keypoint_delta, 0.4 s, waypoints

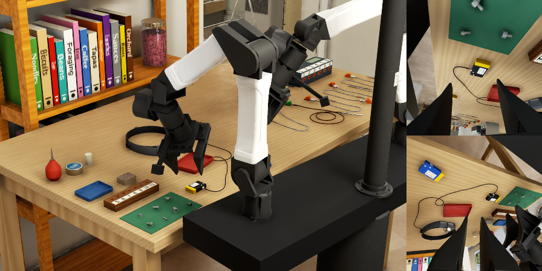R 170 660 1629, -55 84 -4, -32 -25 -92, 19. L -37 753 1521, 31 85 42, -92 15 36, 65. Camera 830, 0 40 92, 100 0 0

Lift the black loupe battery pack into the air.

R455507451456465510479482504 L491536516535487516515495477
